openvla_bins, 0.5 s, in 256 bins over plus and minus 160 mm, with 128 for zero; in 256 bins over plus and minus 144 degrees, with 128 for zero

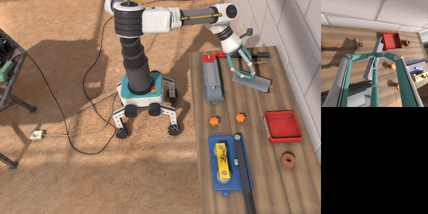R 383 -131 1154, 60 73 33, -57 68 -47, 0, tips 0 -5 197, 3 4 198, -3 4 199. Base. Camera 1865, -11 -59 -80

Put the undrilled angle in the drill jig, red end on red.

66 89 166 132 144 155 116 128 128 128 128 128 128 128 128 128 128 128 128
